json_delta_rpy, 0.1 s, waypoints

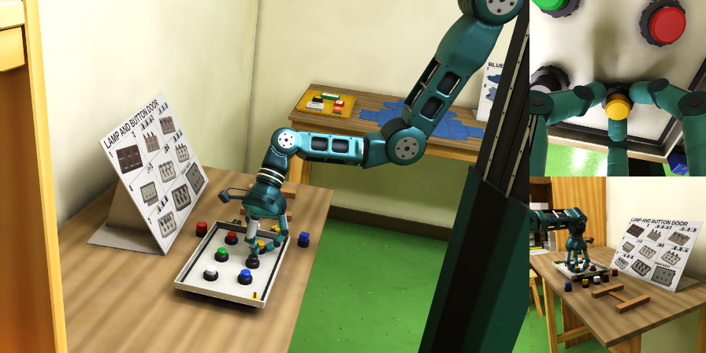R 497 -23 45, 0 0 -100, -66 -75 0, 25, tips 0 -21 152, 18 11 151, -17 10 151. Base. Camera 773 982 696, -24 -88 -42, -97 22 9

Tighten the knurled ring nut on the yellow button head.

{"arm": {"position": {"x": 0.5, "y": -0.9, "z": -1.1}, "rotation": {"roll": 0.0, "pitch": 0.0, "yaw": -1.1}, "grip": 0.01, "thumb": {"thumb_x": 0.0, "thumb_y": 27.6, "thumb_z": -16.7}, "index": {"index_x": -33.1, "index_y": -20.0, "index_z": -25.0}, "middle": {"middle_x": 30.9, "middle_y": -18.4, "middle_z": -23.4}}, "base": {"forward": 0.1, "left": 0.0, "turn_left": 0.0}}
